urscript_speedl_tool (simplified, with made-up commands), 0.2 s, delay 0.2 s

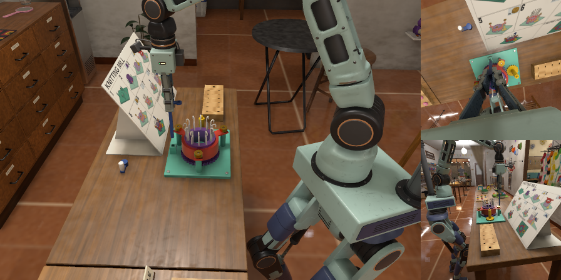R -119 510 800, 1 100 0, 2 0 100, 9. Base. Camera 1573, 0 63 78, 100 0 0

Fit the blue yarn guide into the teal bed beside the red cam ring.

speedl(in_tool([0.001, -0.003, 0.021, 0.00, 0.00, 0.00]), a=5)
rq_move(255)
set_base([0.000, 0.000, 0.00])
